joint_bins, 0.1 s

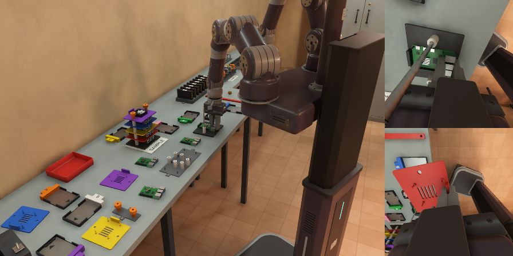R joints 18 22 31 104 0 24 42, 393 -295 1067, 0 0 -100, -86 -51 0, 5. L joints -26 62 27 72 0 18 -43, 440 6 879, 1 0 -100, -94 -35 0, 18. Torso joints 884. Base. Camera -529 978 1604, 67 -57 -47, -66 -75 -4

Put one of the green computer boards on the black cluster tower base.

128 128 128 128 128 128 128 1 128 128 128 128 128 128 128 0 128 128 128 128
